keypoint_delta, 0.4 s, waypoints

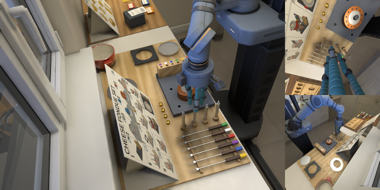R 111 708 586, 0 100 0, 10 0 99, 33. Base. Camera 1662, -10 73 68, 99 13 0

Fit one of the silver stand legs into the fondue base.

R498546502501499504500499495
